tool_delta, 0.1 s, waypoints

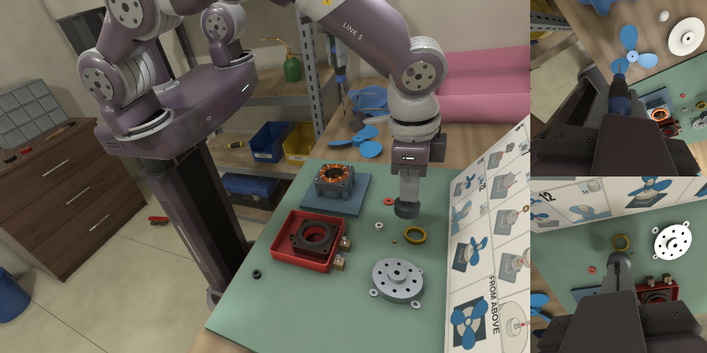R 175 374 396, 1 100 0, -46 1 -89, 8. L 144 240 808, 0 100 0, 41 0 -91, 29. Base. Camera 497, -14 57 81, 97 24 0

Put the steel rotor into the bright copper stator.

R475487485500499500492 L500499500500500501472 B500500500
